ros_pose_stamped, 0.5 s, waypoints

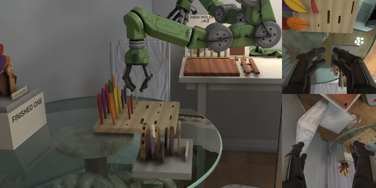R 540 -439 330, 40 39 -83, -69 72 0, 126, tips 18 -74 147, 18 74 147, -18 74 147, -18 -74 147. L 462 362 214, 0 6 -100, -98 -21 -1, 18, tips 19 17 146, 18 -17 147, -18 -17 146, -18 17 146. Base. Camera -36 1633 651, 34 -88 -32, -94 -35 -3
right_pose: {position: {x: 0.5397, y: -0.4395, z: 0.3305}, orientation: {x: -0.357, y: 0.887, z: 0.111, w: 0.272}}
right_gripper: {position: 0.1261}
right_thumb: {thumb_x: 0.0184, thumb_y: -0.0739, thumb_z: 0.1467}
right_index: {index_x: 0.0184, index_y: 0.0737, index_z: 0.1467}
right_middle: {middle_x: -0.0184, middle_y: 0.0737, middle_z: 0.1467}
right_ring: {ring_x: -0.0184, ring_y: -0.0737, ring_z: 0.1467}
left_pose: {position: {x: 0.4622, y: 0.3624, z: 0.2145}, orientation: {x: -0.778, y: 0.628, z: 0.018, w: 0.021}}
left_gripper: {position: 0.0182}
left_thumb: {thumb_x: 0.0186, thumb_y: 0.0171, thumb_z: 0.1463}
left_index: {index_x: 0.0184, index_y: -0.0170, index_z: 0.1466}
left_middle: {middle_x: -0.0184, middle_y: -0.0171, middle_z: 0.1462}
left_ring: {ring_x: -0.0184, ring_y: 0.0170, ring_z: 0.1465}
base: {forward: 0.0000, left: 0.0000, turn_left: 0.000}

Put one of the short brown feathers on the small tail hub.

right_pose: {position: {x: 0.5400, y: -0.4400, z: 0.3301}, orientation: {x: -0.357, y: 0.887, z: 0.111, w: 0.273}}
right_index: {index_x: 0.0184, index_y: 0.0736, index_z: 0.1467}
right_middle: {middle_x: -0.0184, middle_y: 0.0736, middle_z: 0.1467}
right_ring: {ring_x: -0.0184, ring_y: -0.0736, ring_z: 0.1467}
left_pose: {position: {x: 0.5537, y: 0.1958, z: 0.1686}, orientation: {x: -0.767, y: 0.617, z: 0.135, w: 0.112}}
left_gripper: {position: 0.0184}
left_thumb: {thumb_x: 0.0186, thumb_y: 0.0172, thumb_z: 0.1463}
left_index: {index_x: 0.0184, index_y: -0.0171, index_z: 0.1466}
left_middle: {middle_x: -0.0184, middle_y: -0.0172, middle_z: 0.1461}
left_ring: {ring_x: -0.0184, ring_y: 0.0171, ring_z: 0.1464}
base: {forward: 0.0000, left: -0.0002, turn_left: 0.000}
